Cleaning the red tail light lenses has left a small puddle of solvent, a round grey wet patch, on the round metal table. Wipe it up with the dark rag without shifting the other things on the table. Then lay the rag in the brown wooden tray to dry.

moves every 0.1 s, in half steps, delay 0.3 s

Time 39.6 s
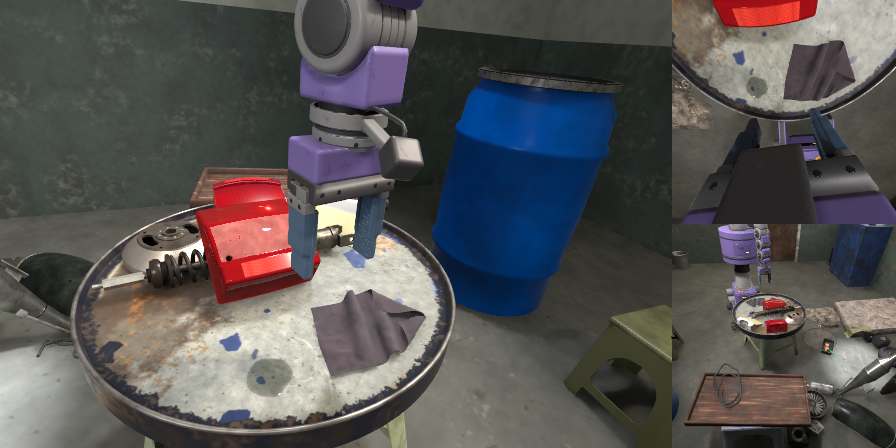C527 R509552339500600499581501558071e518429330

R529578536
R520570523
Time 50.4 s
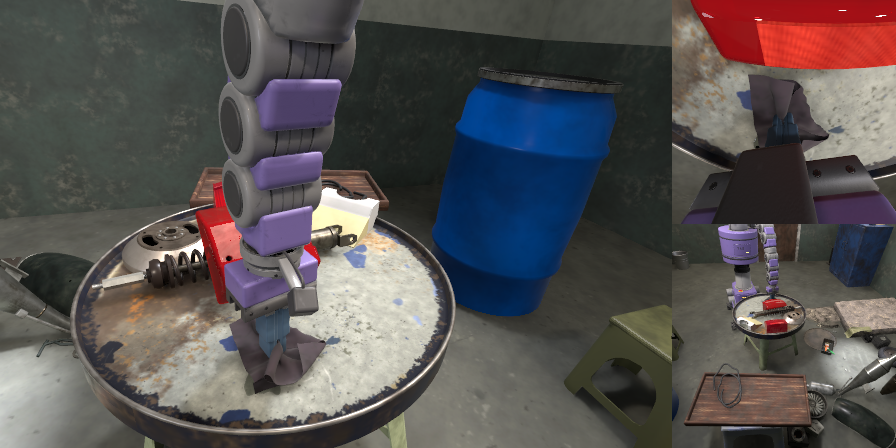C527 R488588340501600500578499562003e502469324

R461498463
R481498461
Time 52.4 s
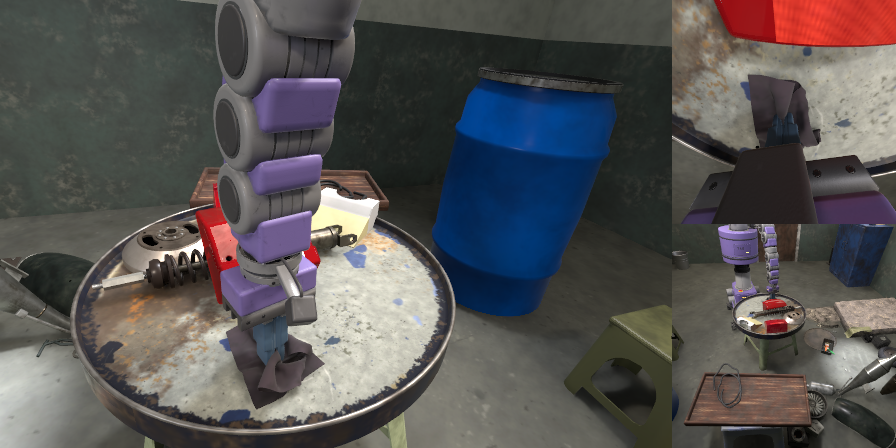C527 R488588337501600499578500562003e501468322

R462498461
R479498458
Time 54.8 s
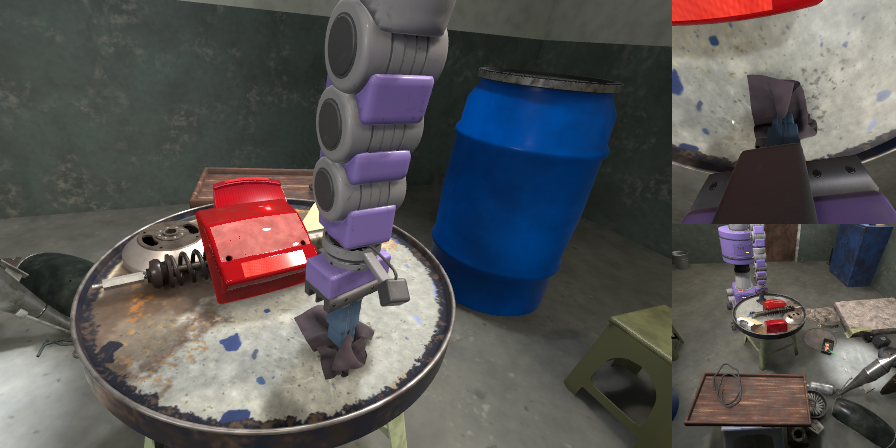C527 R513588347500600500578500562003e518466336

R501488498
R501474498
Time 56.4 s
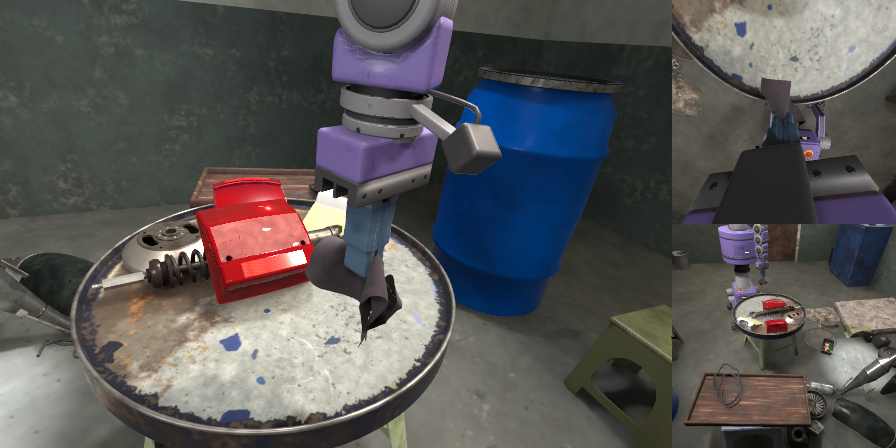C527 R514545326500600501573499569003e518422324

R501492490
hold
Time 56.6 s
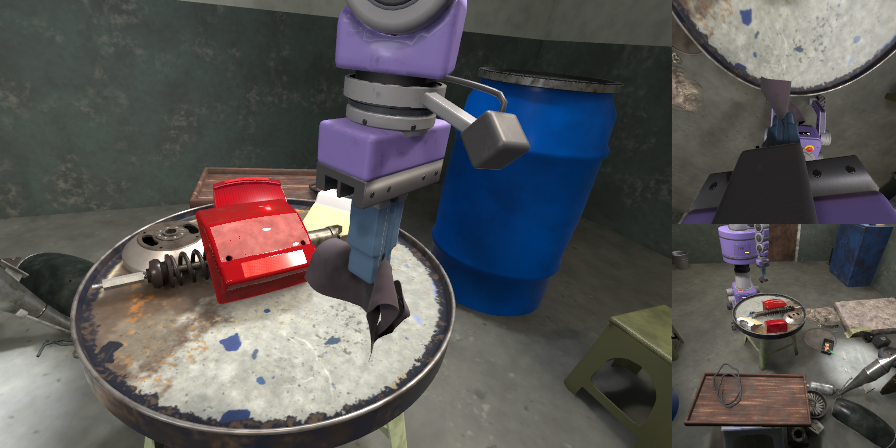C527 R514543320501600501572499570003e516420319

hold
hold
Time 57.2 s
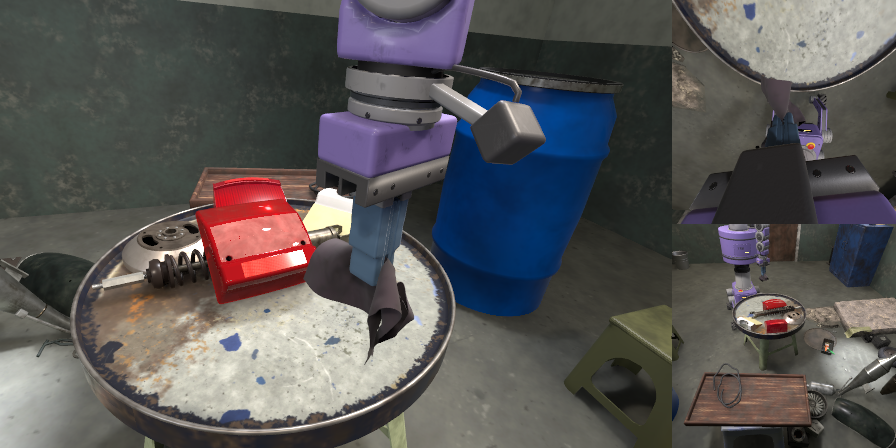C527 R514541318500600500572500570003e516418317

hold
hold
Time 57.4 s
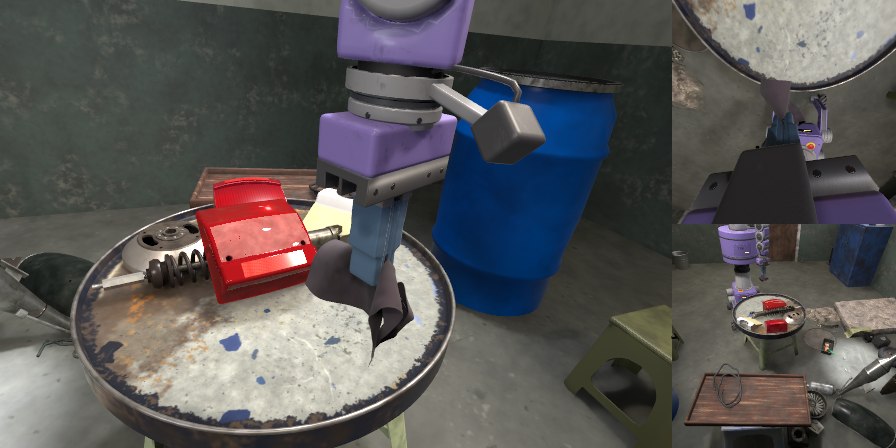C527 R514541318500600500572500570003e516418317

hold
hold
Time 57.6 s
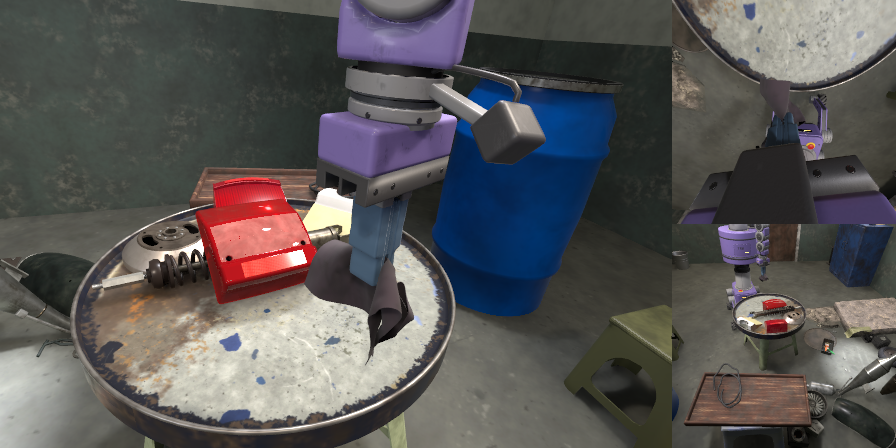C527 R514541318500600500572500570003e516418317

hold
hold
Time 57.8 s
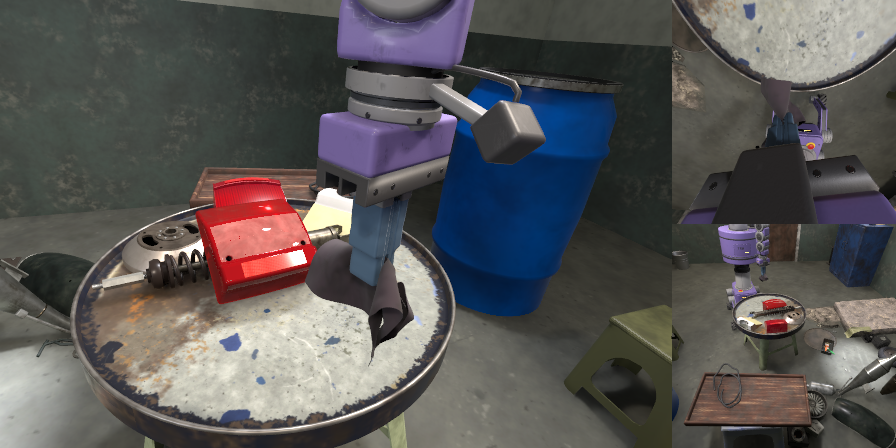C527 R514541318500600500572500570003e516418317

hold
B501499500
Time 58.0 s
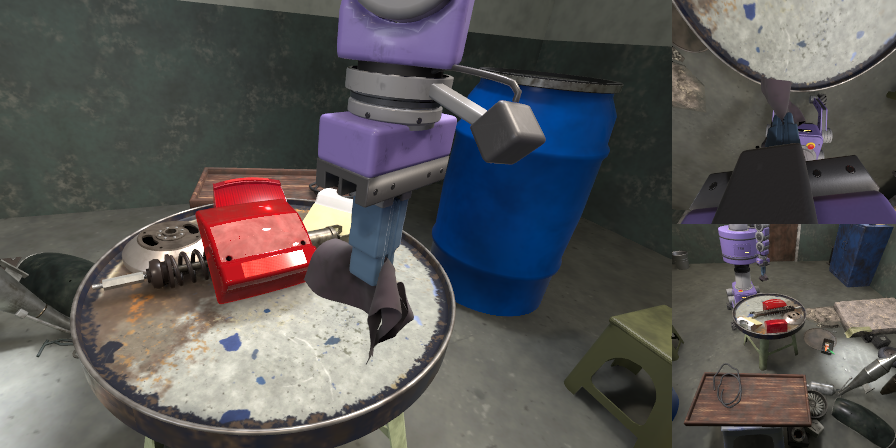C527 R514541318500600500572500570003e516418317

B503493499
B506483498
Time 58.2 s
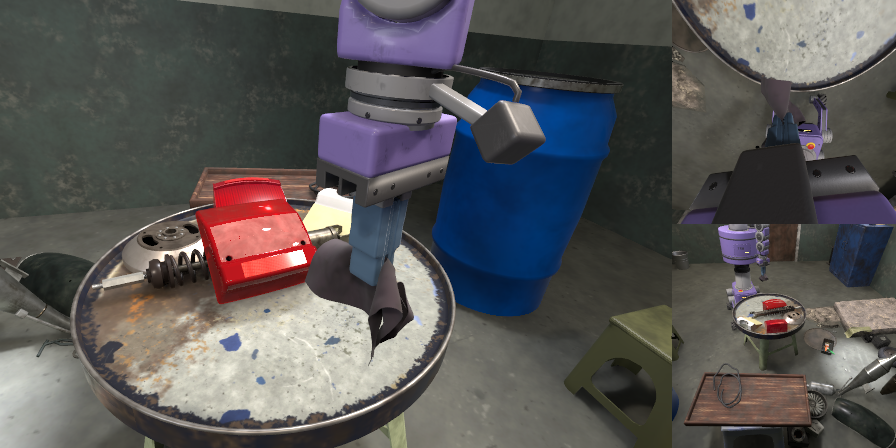C527 R514541318500600500572500570003e516418317

B509473496
B513464495
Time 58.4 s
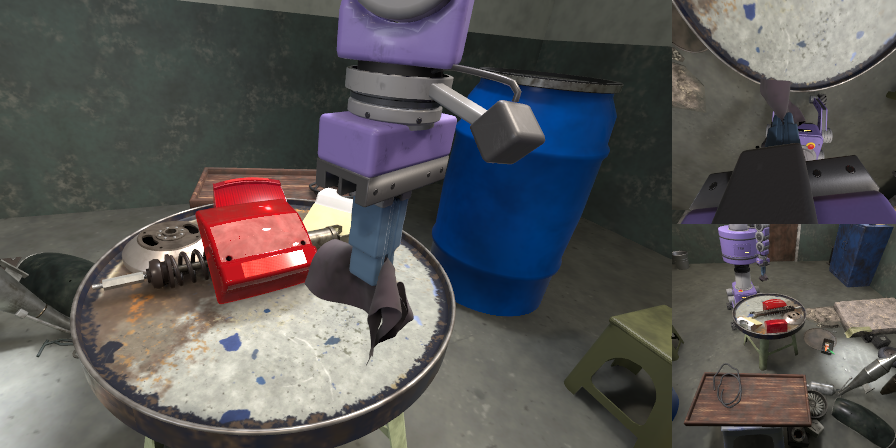C527 R514541319501600500572499569003e516418318

B516455494
B518449493
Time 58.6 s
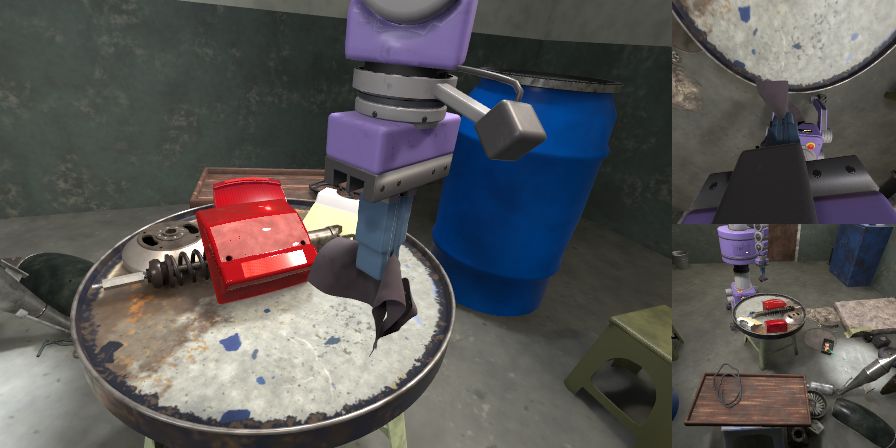C527 R517542322501600500572499569003e518418320

B520444492
B522439491
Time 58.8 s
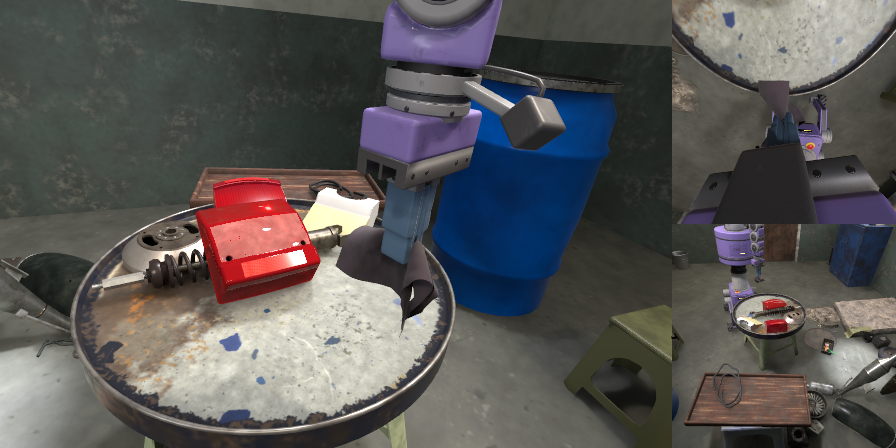C527 R524541330501600500573499569003e525418327

B523436491
B523436491
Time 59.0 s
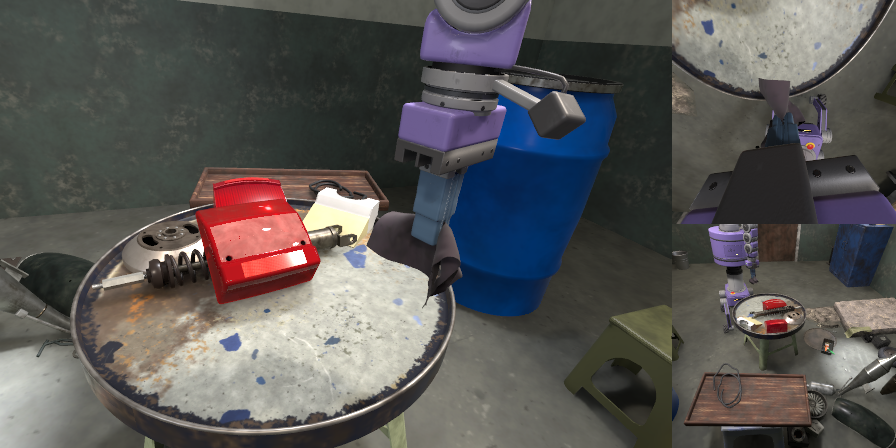C527 R534541339500600500574500568003e534418337

B523437491
B523438491
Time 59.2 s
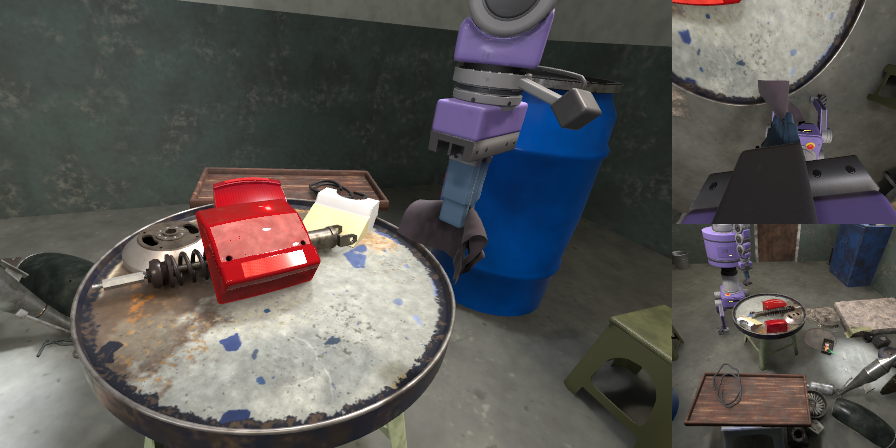C527 R544541351500600500574500567003e544418348

B521442492
B519446492
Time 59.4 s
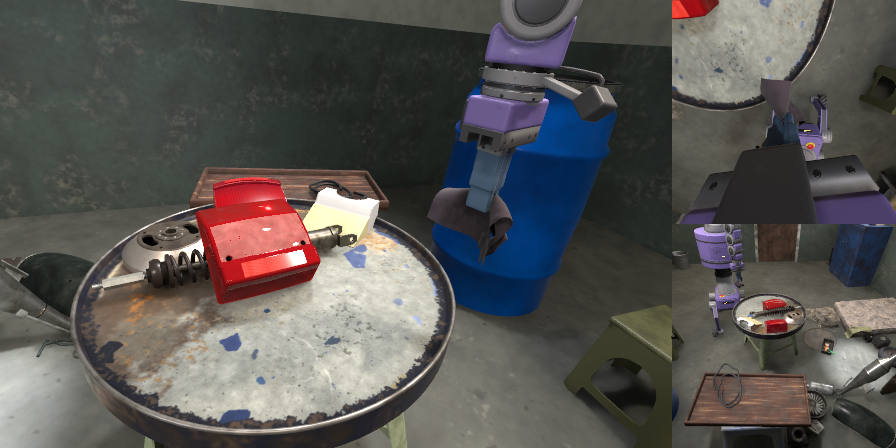C527 R556541362500600500575500566003e555418359

B517453493
B514462494
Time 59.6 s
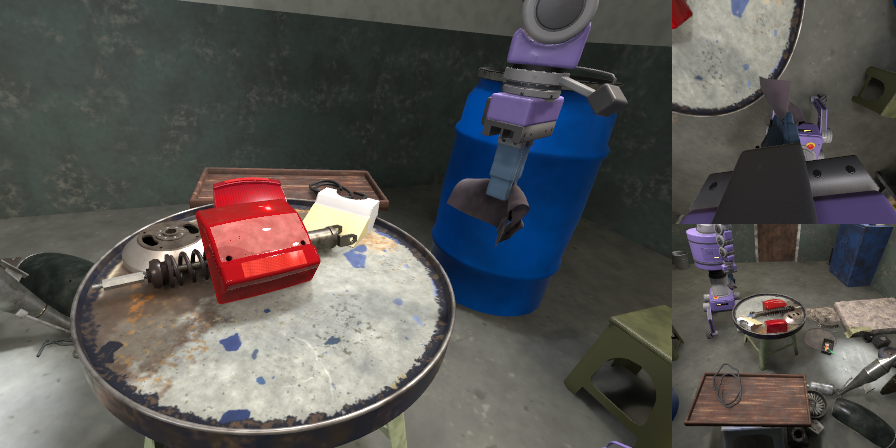C527 R567541373500600500576500565003e565418370

R498498498 B511471496
B507480497
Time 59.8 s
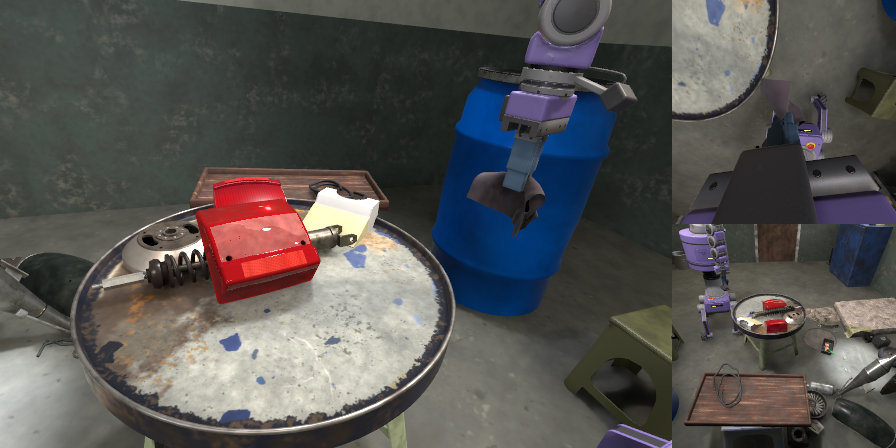C527 R576541383500600500577500564003e575418379

B503489499
B505494500
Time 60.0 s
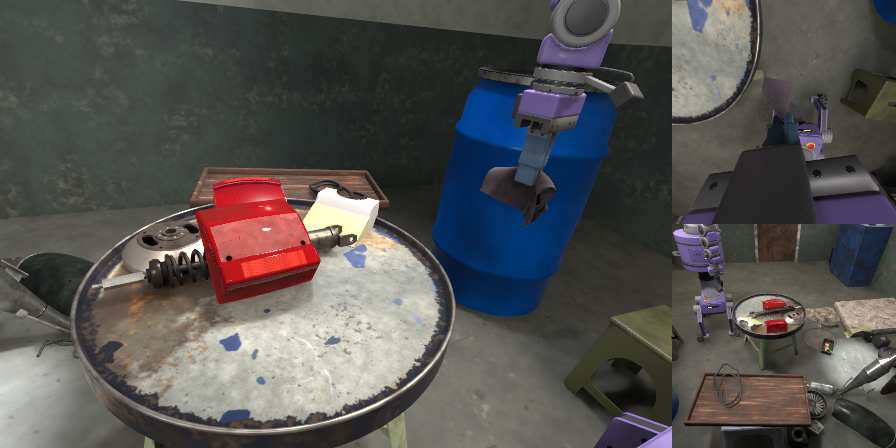C527 R583541389500600500577500563003e582418386

B516490501
B529482501
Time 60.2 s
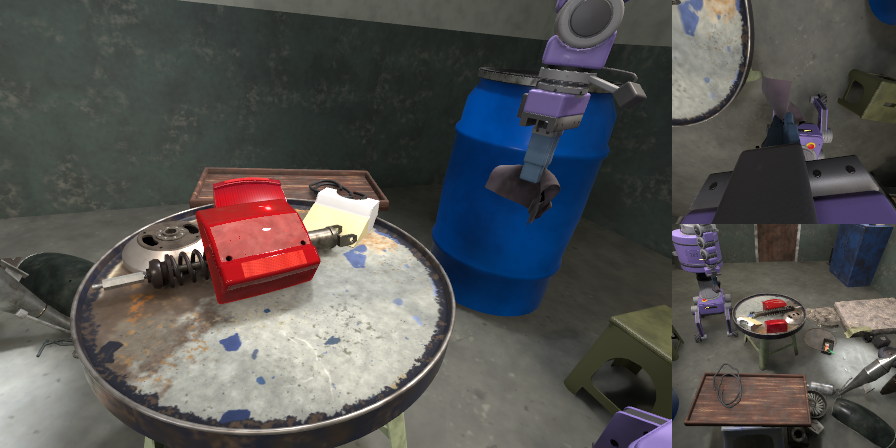C527 R586542392500600500578500563003e586418390

B537476502
B537475502
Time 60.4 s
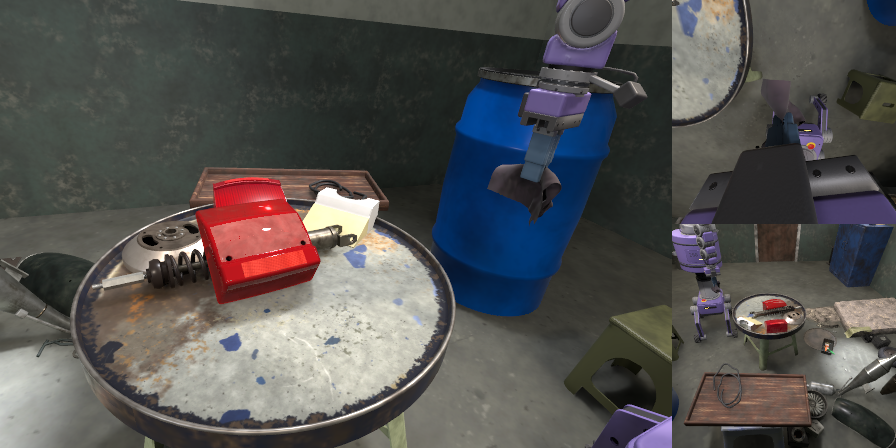C527 R586541393500600500578500563003e586418391

B529480502
B517490501
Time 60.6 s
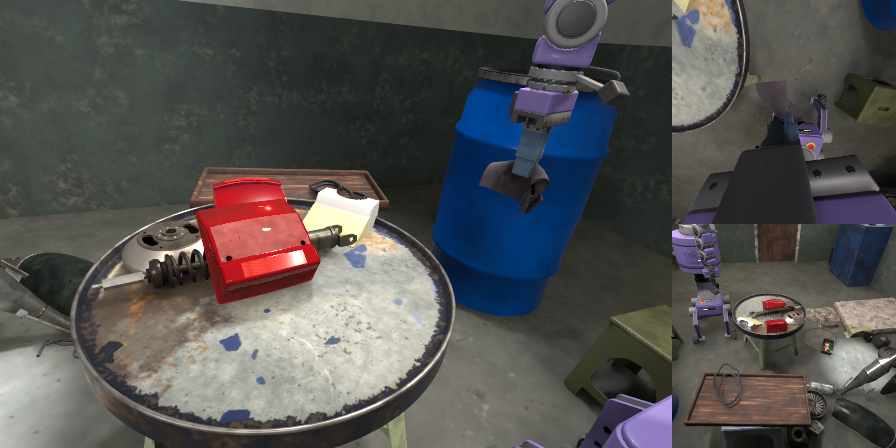C527 R586542401501600500577499563003e587418398

B507499500
B508502501
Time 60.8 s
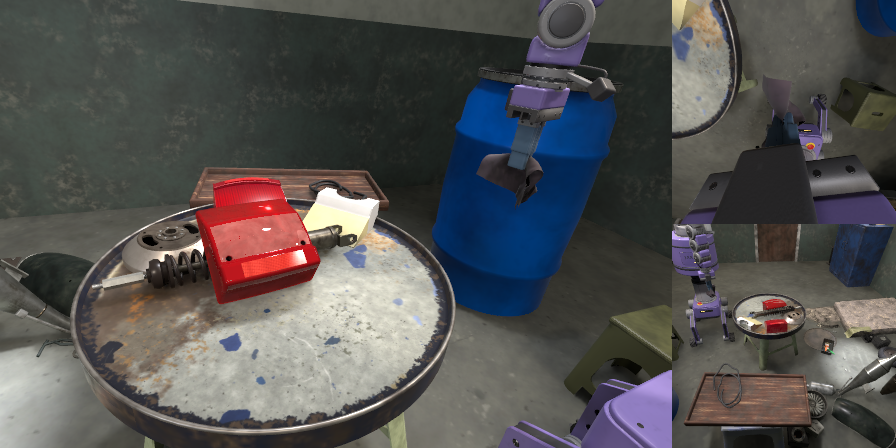C527 R589542411500600500577500563003e590418408

B515502502
B523500502
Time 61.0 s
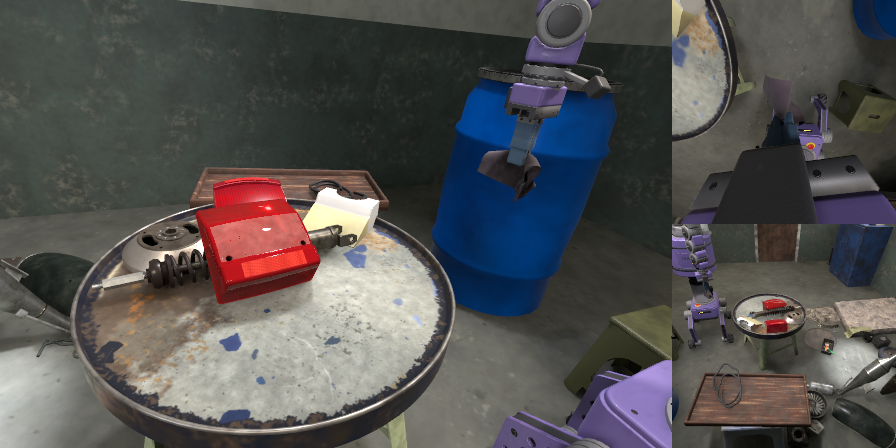C527 R590541414500600500577500564003e590418412

B530499502
B537499504
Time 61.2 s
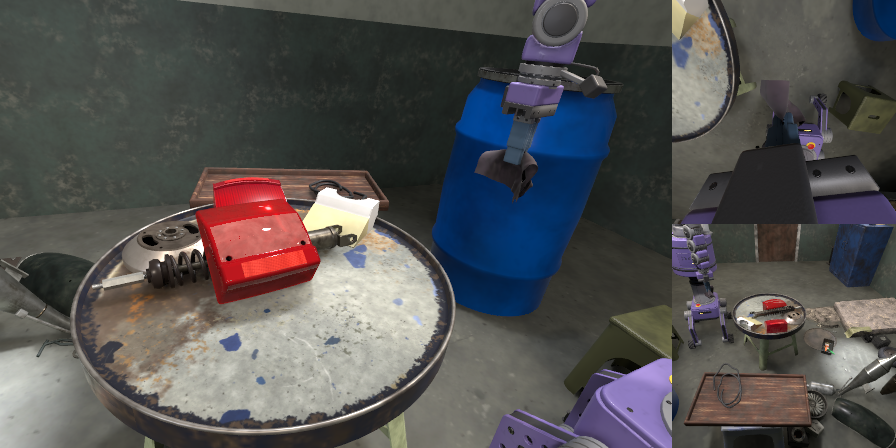C527 R587541415500600500577500564003e588418413

B544499505
B550500505
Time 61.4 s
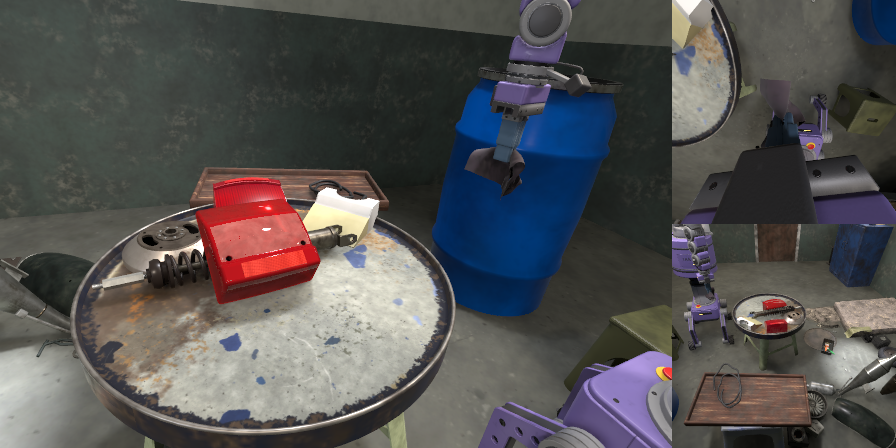C527 R584542419501600500577499564003e586418417

B556500505
B560500506
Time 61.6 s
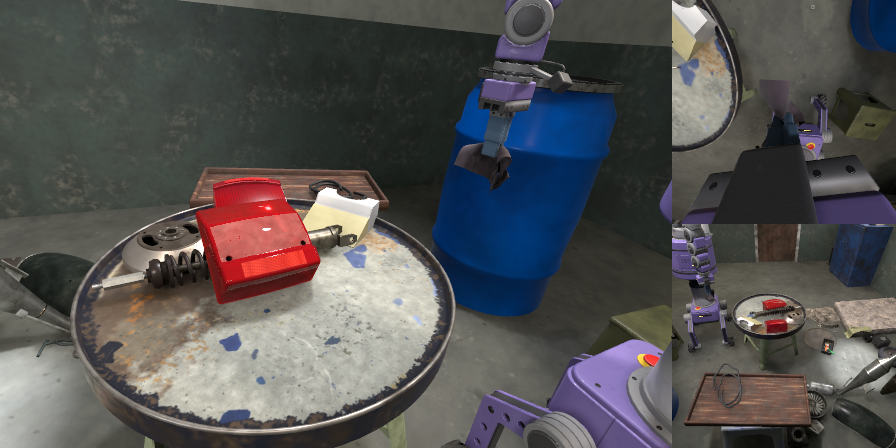C527 R581541427500600500576500564003e583418424

B564500506
B568500506
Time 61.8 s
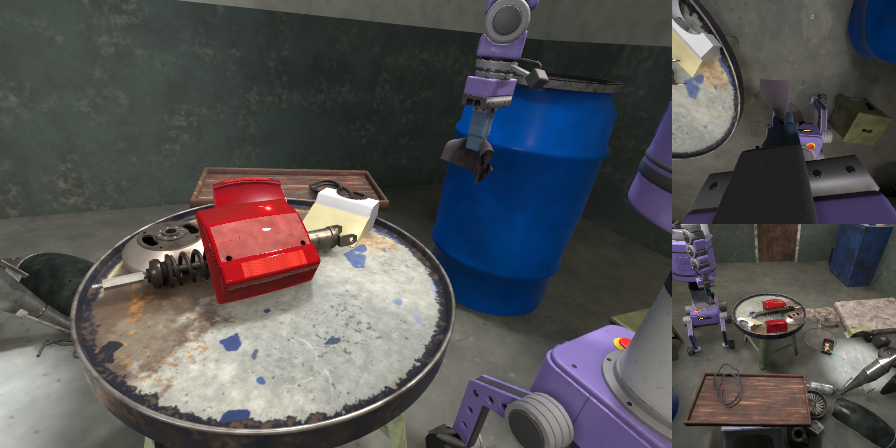C527 R576542437500600500576500565003e578418433

B571500507
B572500507
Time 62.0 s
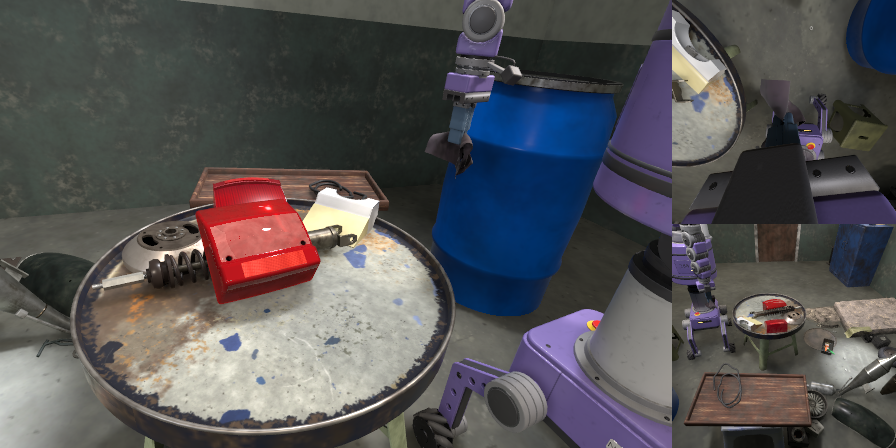C527 R569542448500600500575500566003e572418444

B573500507
B573500507
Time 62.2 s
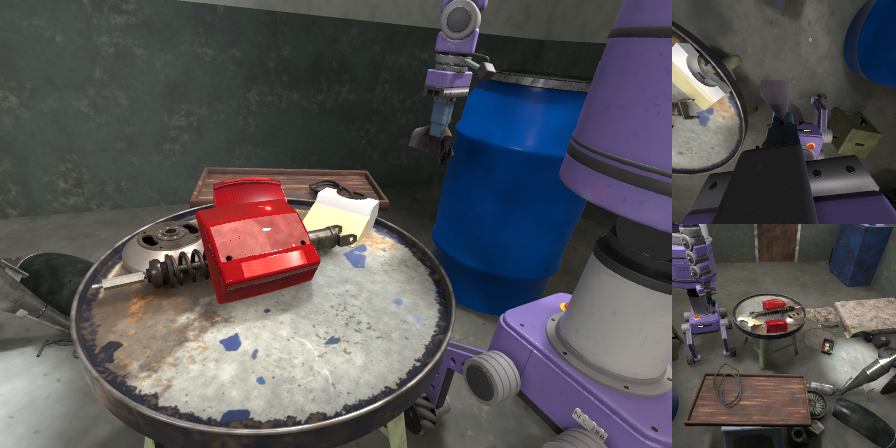C527 R562542461500600500575500566003e565418456

B573500507
B572500507
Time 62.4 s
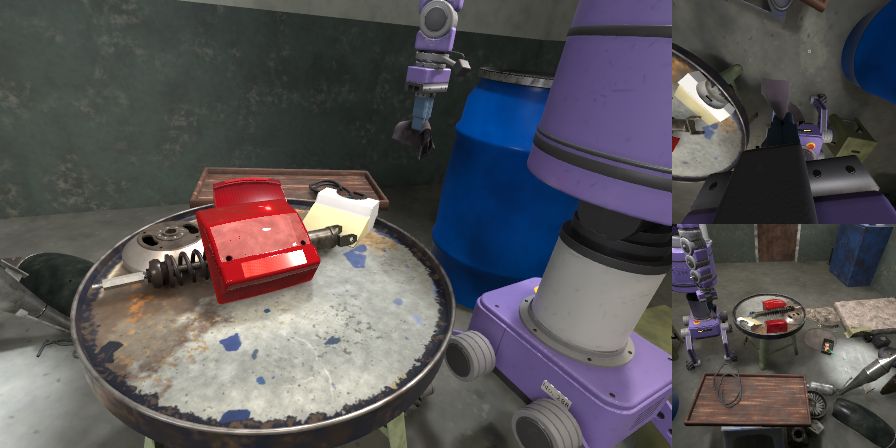C527 R555542474500600500574500567003e558418469

B568500507
B566500507
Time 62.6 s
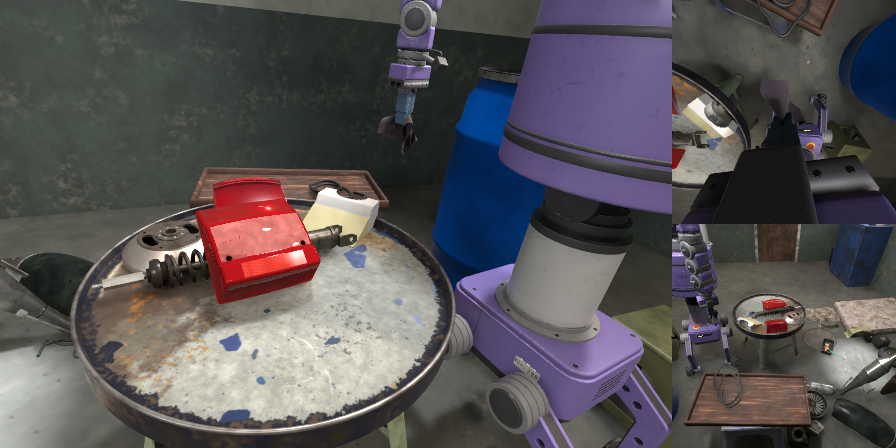C527 R547541487500600500573500568003e550418483

B563500506
B558500505
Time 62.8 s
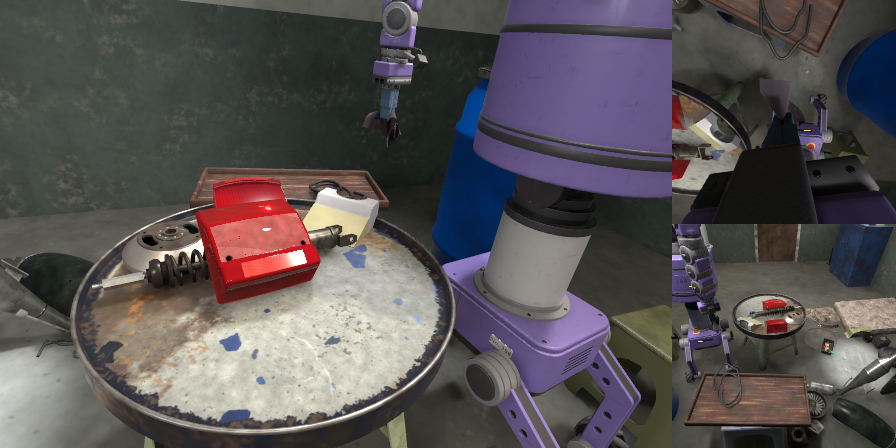C527 R539542500500600500573500569003e542418496

B553500505
B547500505
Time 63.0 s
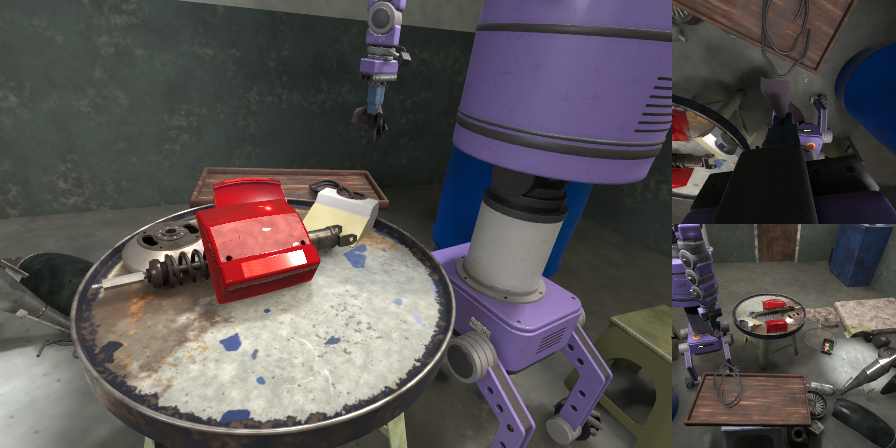C527 R531542511500600500572500569003e534418507

B541500504
B534500503
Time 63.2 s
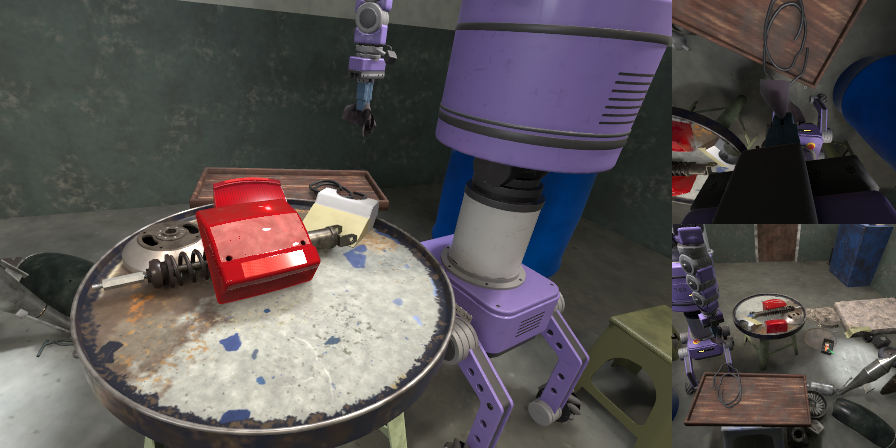C527 R525542522501600500571500570003e528418518

B528500503
B520500502
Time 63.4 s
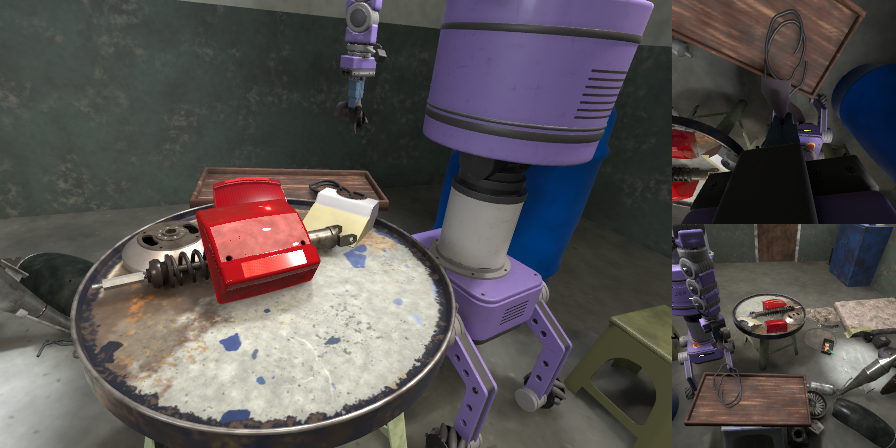C527 R520542530501600500571500571003e522418527

B512500501
hold
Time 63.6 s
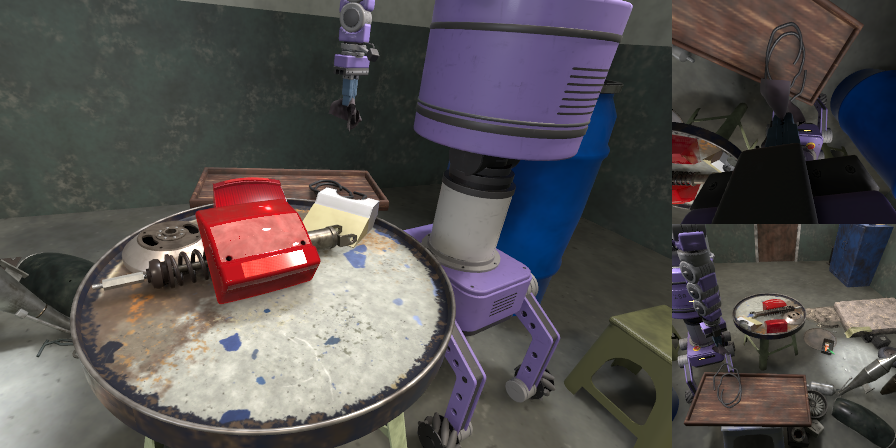C527 R516542535501600500571500571003e518418533

hold
hold
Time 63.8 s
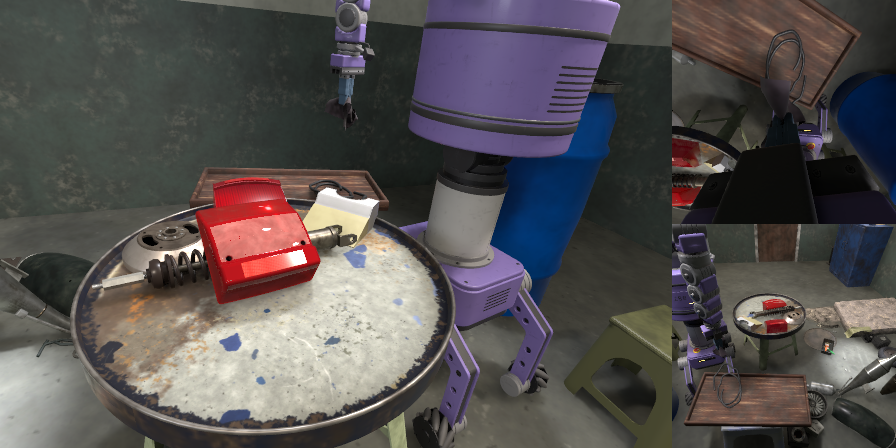C527 R514542538501600500570500571003e515418537

hold
hold
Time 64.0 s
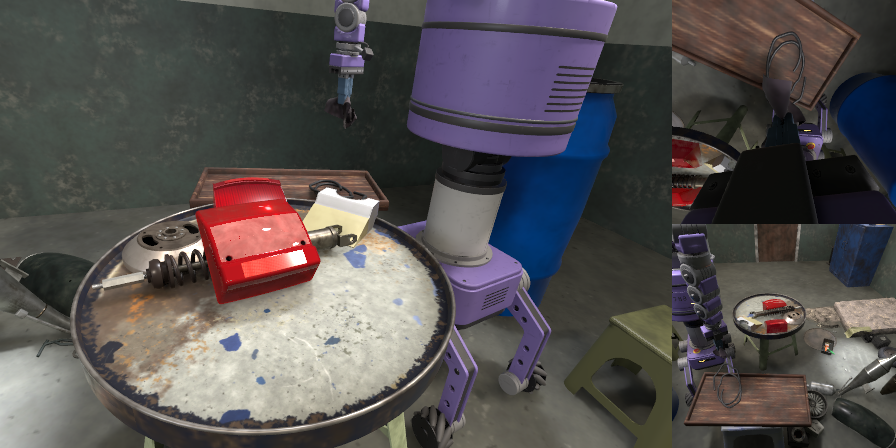C527 R513542539501600500570500571003e515418538

hold
hold
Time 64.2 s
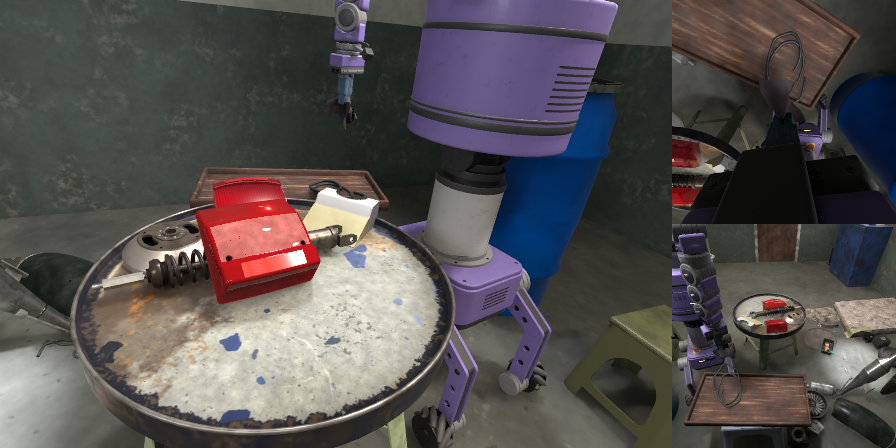C527 R514542539500600500570500571003e515418538

hold
hold
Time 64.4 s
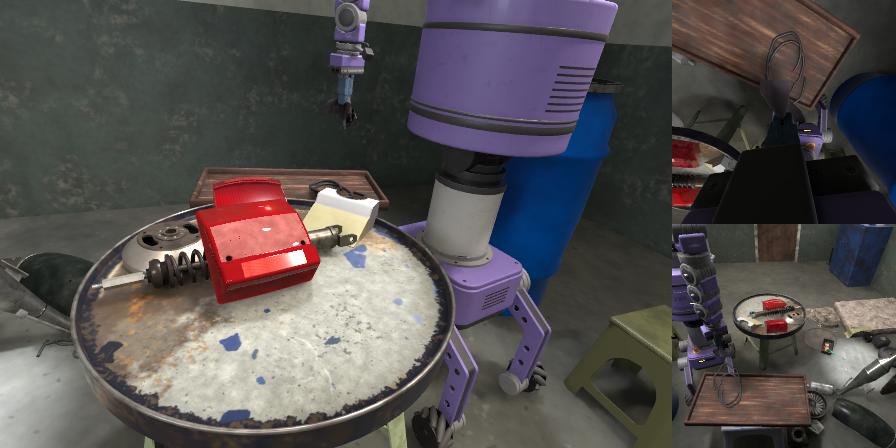C527 R514542539500600500570500571003e515418538

hold
hold
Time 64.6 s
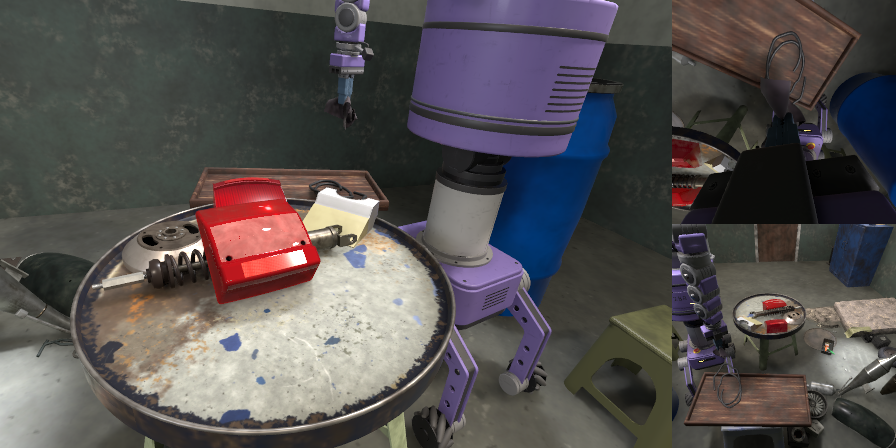C527 R514542539500600500570500571003e515418538

hold
hold
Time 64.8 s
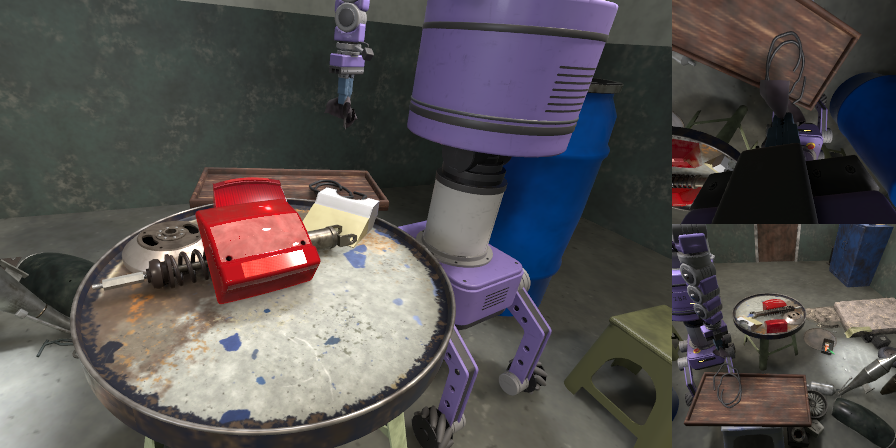C527 R514542539500600500570500571003e515418538

R495506503501498503500
R485518506
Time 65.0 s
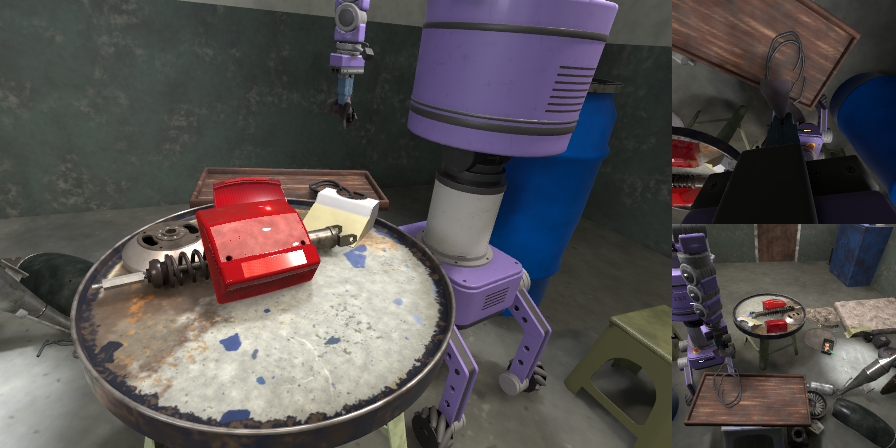C527 R514542539500600500570500571003e515418538

R473536512504496506500
R458552518508494509500
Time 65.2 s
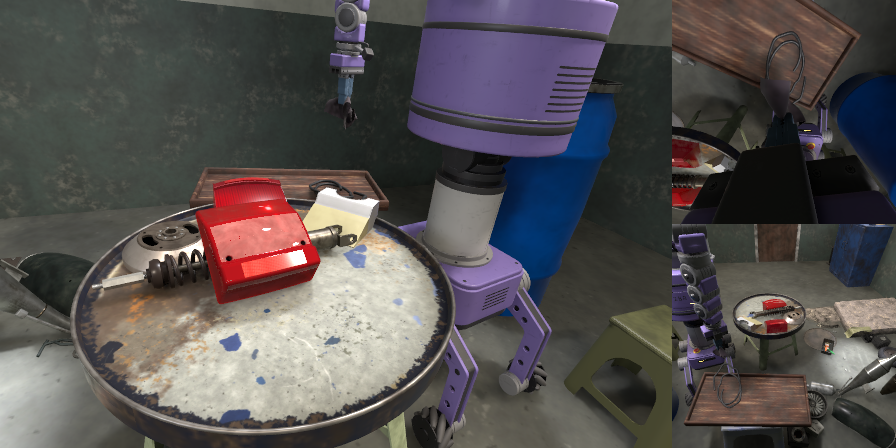C527 R513542539500600500570500571003e515418538

R449566521509490511500
R444576523509490511500
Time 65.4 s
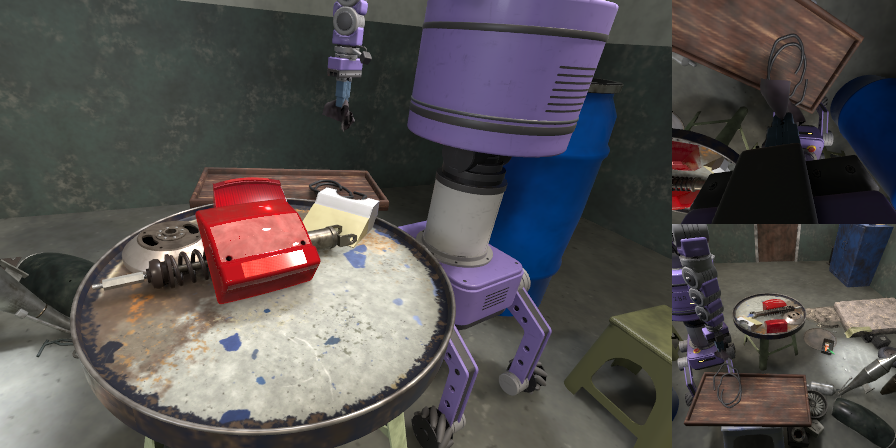C527 R511545540499600501570500572003e514420538

R440576529510490514500
R441578527510490514500
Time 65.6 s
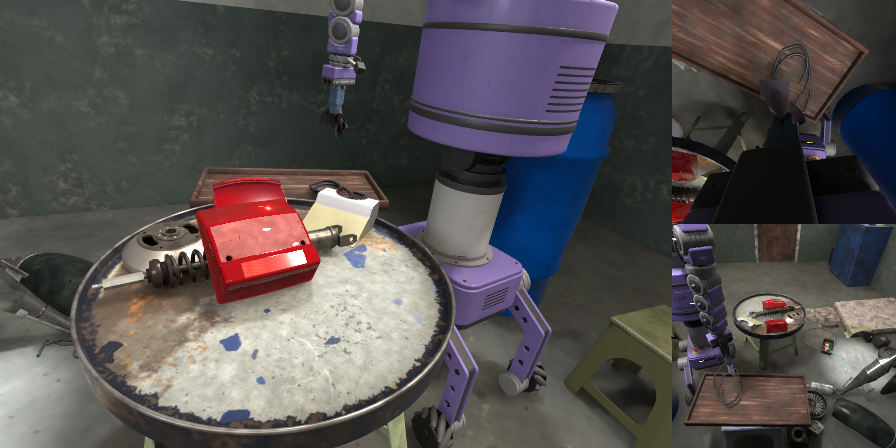C527 R506552542496600503568500574003e511426538

R439578526510490514500
R438576522510490514500
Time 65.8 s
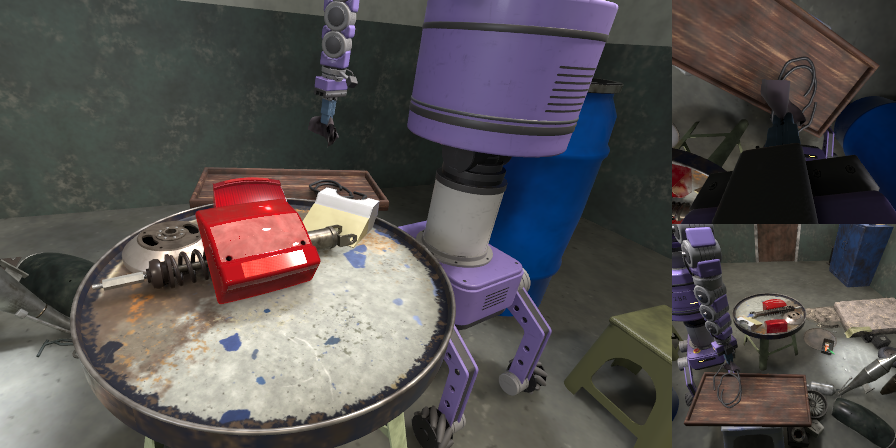C527 R500560545492600506565501576003e507435538

R437576517510490514500
R437576511510490516500
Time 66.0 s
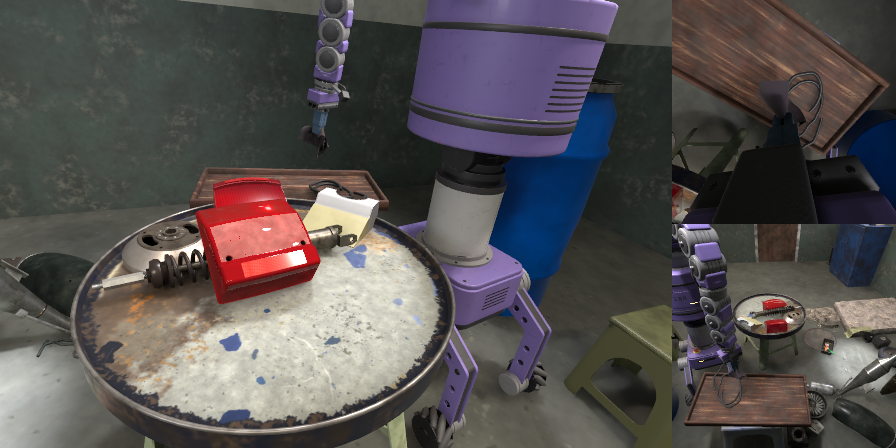C527 R493569548487599509562501579003e504444538

R442580504512490515500
R446582491511488512500
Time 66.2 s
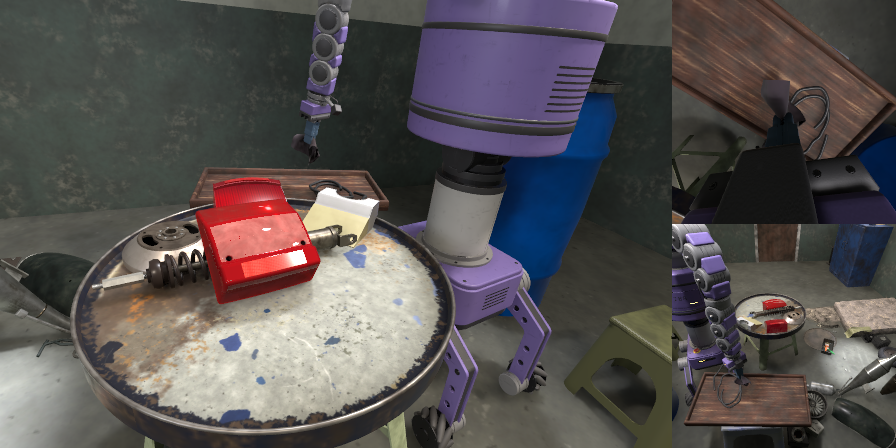C527 R486578550483598511559501581003e503454538

R454574474509490509500
R459564463508496509500
